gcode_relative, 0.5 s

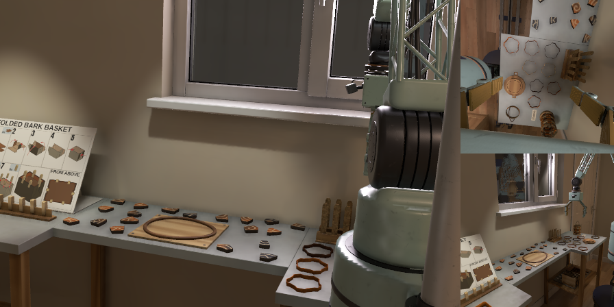R 114 -473 277, 0 0 -100, 0 -100 0, 176. Base. Camera 55 946 586, 29 -93 -21, -95 -31 5

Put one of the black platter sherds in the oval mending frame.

G91 G1 X0.0 Y0.0 Z0.0 A0.0 B0.0 C0.0 S176.0
M100 (base) 105.4 0.4 0.1
